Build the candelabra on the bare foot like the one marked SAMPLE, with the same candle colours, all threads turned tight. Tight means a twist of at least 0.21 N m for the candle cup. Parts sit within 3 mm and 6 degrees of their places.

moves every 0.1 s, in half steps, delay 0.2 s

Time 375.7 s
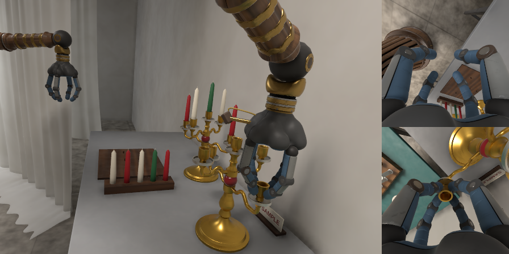C514 R545562370498600500596502529024t500479679i522500679m500522679r478500679e468453311 L341553547500600500496500600059t500540679i539500679m500461679r461500679e237493546

R498496498498592500500
R498496498498594500500e506496509
R498496498500594498500
R498496498498592498500e503498505
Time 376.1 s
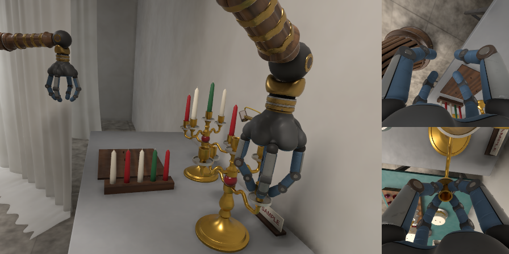C514 R545562370498600500591502459024t500479679i522500678m500522679r478500679e468452312 L341553548500600500496500600059t500540679i539500679m500461679r461500679e237493546

R498496498498592500500
R498496498498592500500e504494507
R498496498498594498500
R498496498498594498500e506492509
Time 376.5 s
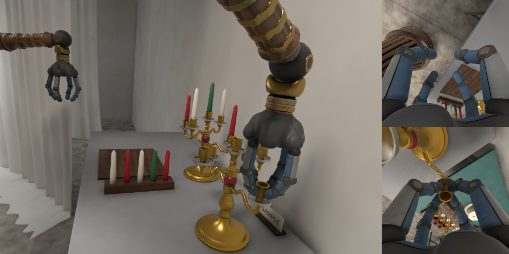C514 R545562370498600500541501409024t500479679i522500678m500522679r478500679e469452312 L341553547500600500496500600059t500540679i539500679m500461679r461500679e237493546

R498496498498592500500
R498496498498590500500e504494507
R496496499500560498500
R496496499500522498500
